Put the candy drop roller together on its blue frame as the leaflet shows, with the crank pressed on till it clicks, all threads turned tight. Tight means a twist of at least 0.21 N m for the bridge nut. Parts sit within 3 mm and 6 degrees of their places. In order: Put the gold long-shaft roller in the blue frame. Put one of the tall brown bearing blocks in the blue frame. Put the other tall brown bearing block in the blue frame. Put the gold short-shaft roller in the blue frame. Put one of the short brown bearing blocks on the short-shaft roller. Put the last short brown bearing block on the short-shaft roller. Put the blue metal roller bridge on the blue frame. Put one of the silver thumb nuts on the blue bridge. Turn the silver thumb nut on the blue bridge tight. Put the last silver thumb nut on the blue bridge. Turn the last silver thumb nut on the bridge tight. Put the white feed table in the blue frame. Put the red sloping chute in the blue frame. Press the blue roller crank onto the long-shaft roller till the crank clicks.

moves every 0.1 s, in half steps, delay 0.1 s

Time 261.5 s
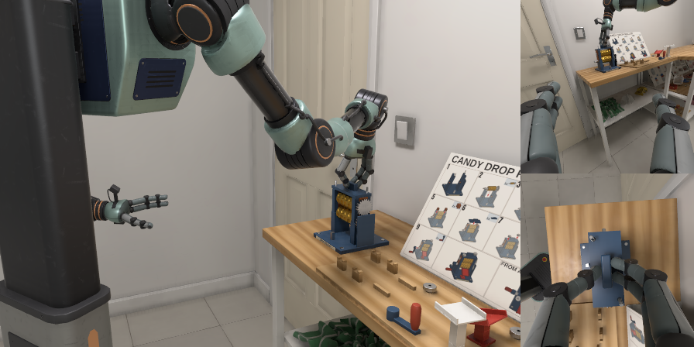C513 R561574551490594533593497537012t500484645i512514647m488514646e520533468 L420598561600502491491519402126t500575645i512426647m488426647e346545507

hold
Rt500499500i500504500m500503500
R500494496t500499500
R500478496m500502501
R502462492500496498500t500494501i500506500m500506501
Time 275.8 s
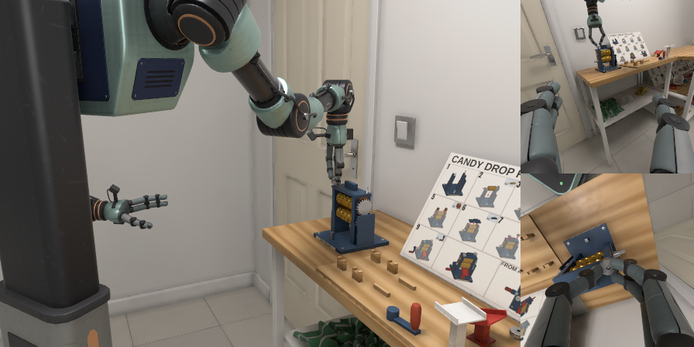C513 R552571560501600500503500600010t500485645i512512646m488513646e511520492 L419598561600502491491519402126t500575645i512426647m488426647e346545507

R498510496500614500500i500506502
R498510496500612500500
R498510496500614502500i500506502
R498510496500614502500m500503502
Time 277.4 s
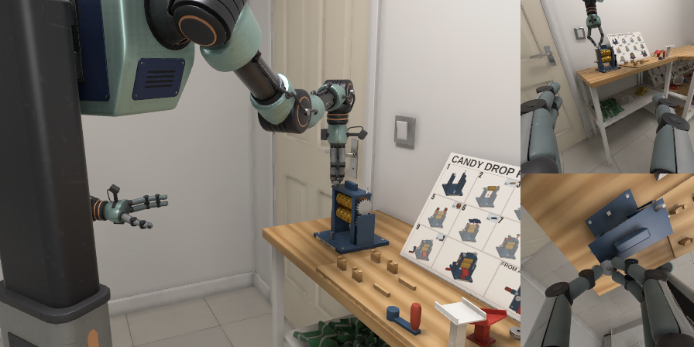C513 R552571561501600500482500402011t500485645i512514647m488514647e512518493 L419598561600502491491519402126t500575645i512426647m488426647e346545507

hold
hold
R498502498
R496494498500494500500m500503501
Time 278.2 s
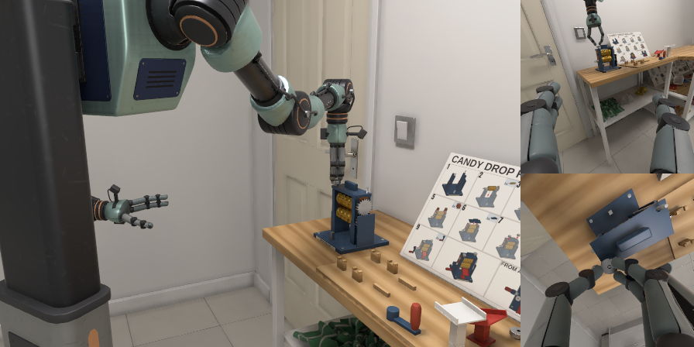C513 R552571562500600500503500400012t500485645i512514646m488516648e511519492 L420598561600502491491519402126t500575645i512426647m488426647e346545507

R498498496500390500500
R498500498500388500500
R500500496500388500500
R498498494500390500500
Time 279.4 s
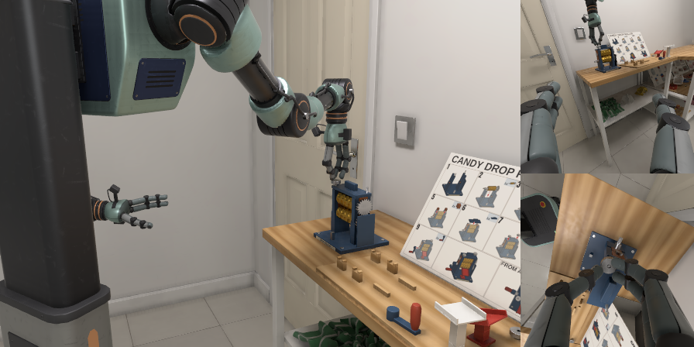C513 R551571560501600499567500574011t500485645i512514646m488514647e511520492 L419598561600502491491519402126t500575645i512426647m488426647e346545507

R502498496500392500500
R502498496500388500500
R502498498500390500500
R502498498500388500500
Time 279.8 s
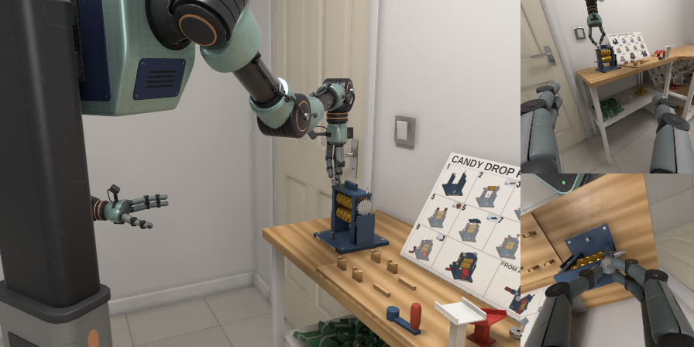C513 R552570560501600500480500598011t500485645i512514646m488514647e511521491 L419598561600502491491519402126t500575645i512426647m488426647e346545507

R502498498500390500500
R502498500500392500500
R502498500500388500500
R500498500500388500500
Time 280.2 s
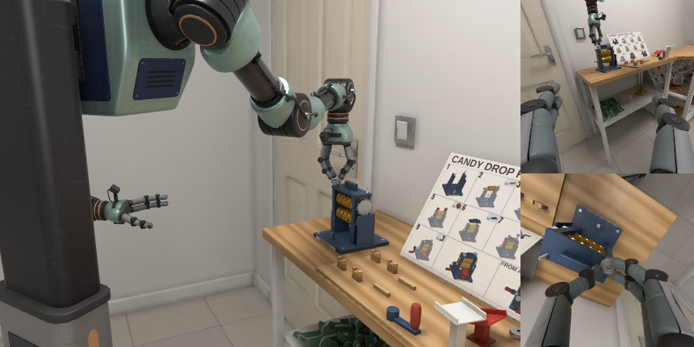C513 R552571560500600500414500551011t500485645i512514646m488514647e512520492 L419598561600502491491519402126t500575645i512426647m488426647e346545507

R500498500500390500500
R500498500500396500500
R500506498500434498500
R500512496500484498500
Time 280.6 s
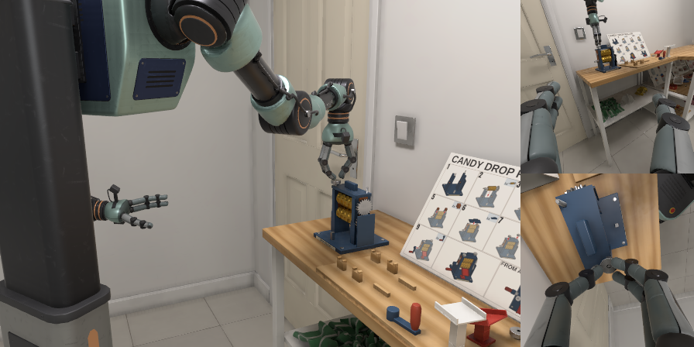C513 R552571561500600500402500482011t500485645i512514646m488514647e512519492 L419598561600502491491519402126t500575645i512426647m488426647e346545507

R498510496500542500500
R500508494500588500500m500499500
R502508496500610500500i500501501
R502506496500612500500m500500501
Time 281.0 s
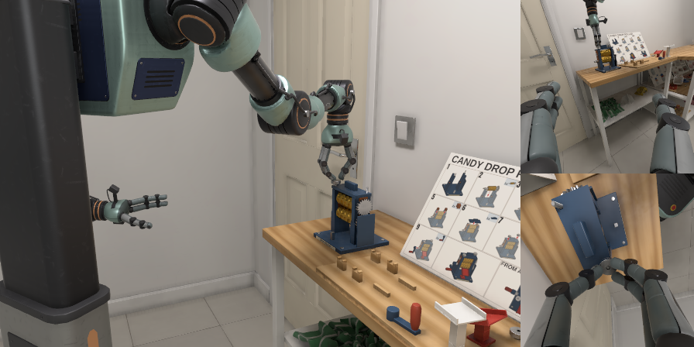C513 R552572561501600500400501495010t500485645i512512646m488513646e512519492 L419598561600502491491519402126t500575645i512426647m488426647e346545507

R502506494500614500500i500502501
R500508494500614500500
R500508494500614500500i500502501m500501501
R500508494500612500500
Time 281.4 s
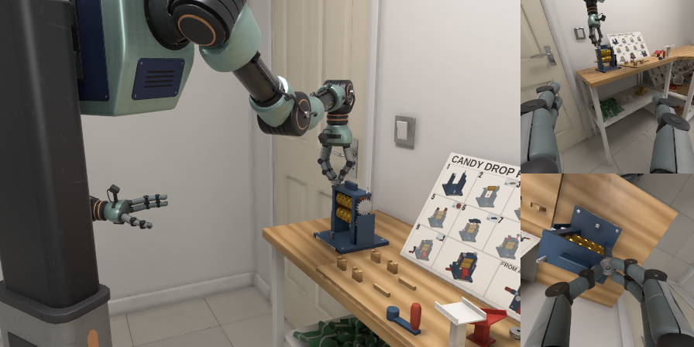C513 R552572560501600500422500562010t500485645i512512646m488513646e512520492 L419598561600502491491519402126t500575645i512426647m488426647e346545507

R500508494500612500500i500503502
R498508494500614500500
R498508494500614502500i500504502
R498508494500614502500m500502501
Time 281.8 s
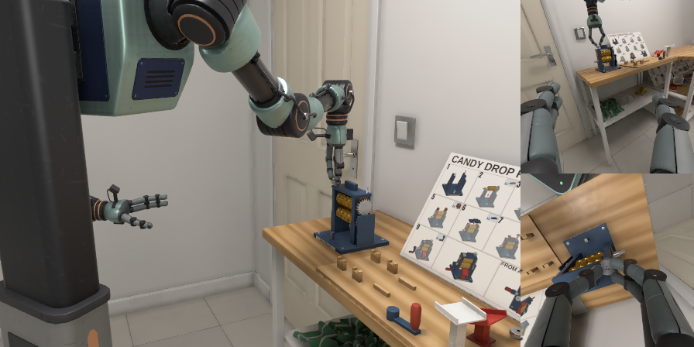C513 R552572560501600501493499600010t500485645i512512646m488513646e511521492 L419598561600502491491519402126t500575645i512426647m488426647e346545507

R498508494498614502500i500505502
R498508494498612502500i500505502
R498508496498614502500i500506502m500501501
R498508496500614500500
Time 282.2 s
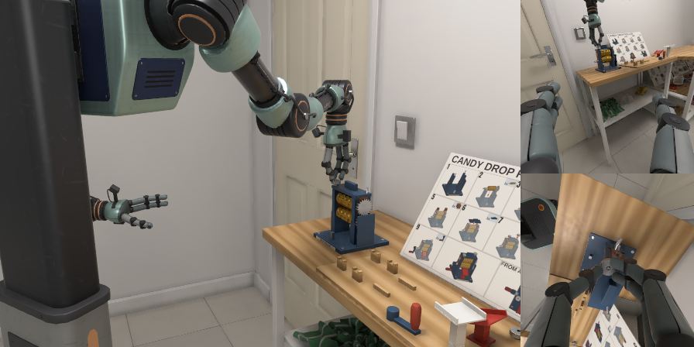C513 R551572561501600501576499565011t500485645i512512646m488514646e511521492 L419598561600502491491519402126t500575645i512426647m488426647e346545507

R498508496500614500500m500500501
R500508496500612502500
R500508498500614502500
R500510496500614502500i500505501
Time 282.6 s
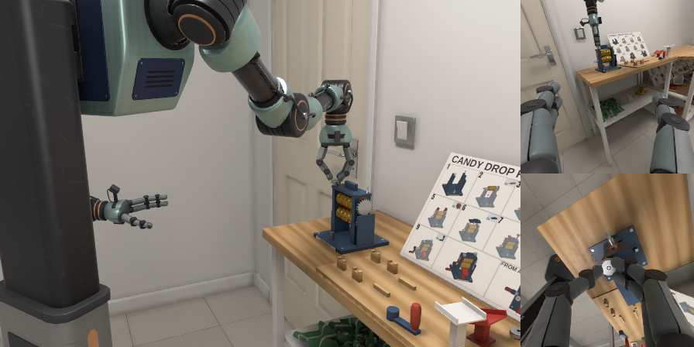C513 R551571561501600501599499488011t500485645i512513647m488514647e511520492 L419598561600502491491519402126t500575645i512426647m488426647e346545507

R498508496500614502500
R500510498500612502500m500499501
R500510498500612502500
R500508498502614502500i500501500
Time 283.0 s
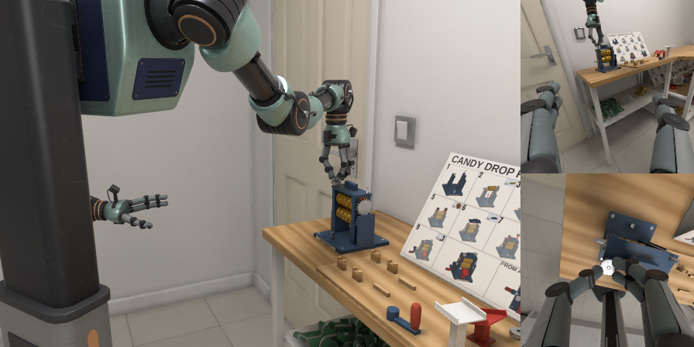C513 R551572561501600500566499425012t500485645i512515647m488514647e511519493 L419598561600502491491519402126t500575645i512426647m488426647e346545507

R498508498502612502500i500497499
R498510498500608500500i500496499
R498510498500566500500
hold
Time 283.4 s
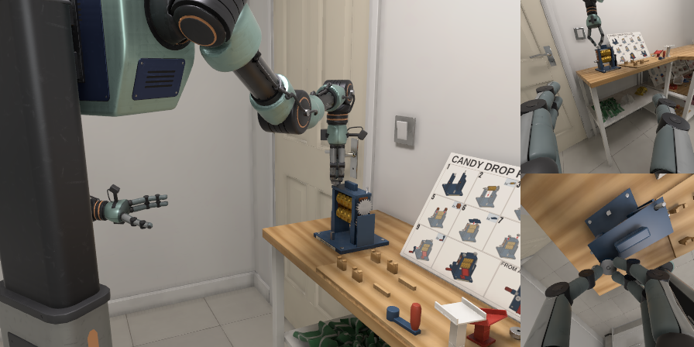C513 R552572561501600500481500402012t500485645i512516647m488513647e512519493 L419598561600502491491519402126t500575645i512426647m488426647e346545507

hold
hold
hold
R500500498i500498500
R498494498500496500500
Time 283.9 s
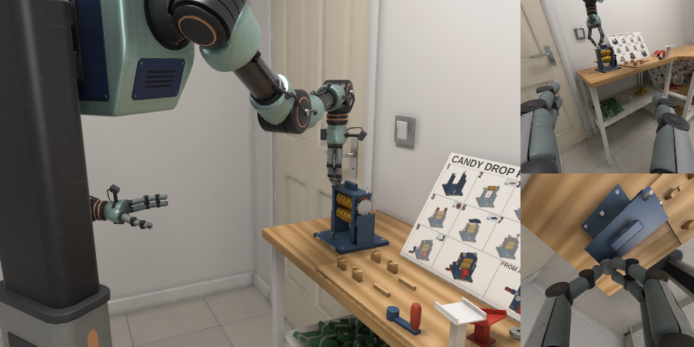C513 R552572561501600500471500404011t500485645i512514647m488513647e512519493 L419598561600502491491519402126t500575645i512426647m488426647e346545507

R498494498500458500500i500499500m500501500
R496494498500414500500
R496496496500394500500m500500499
R496496494500388500500
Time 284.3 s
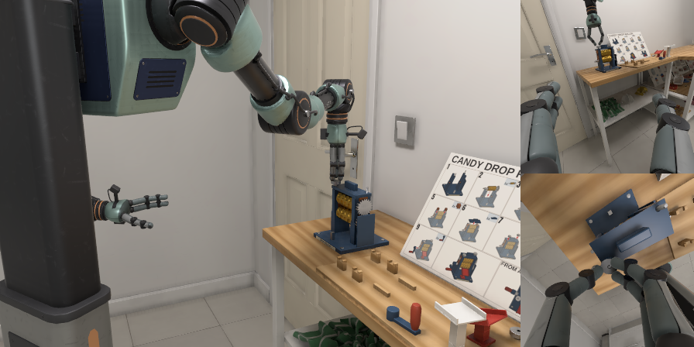C513 R552571562501600499502499400011t500485645i512513647m488513647e511519493 L420598561600502491491519402126t500575645i512426647m488426647e346545507

R498498494500388500500
R498498496500390502500
R498498498500388502500
R500498496500390500500
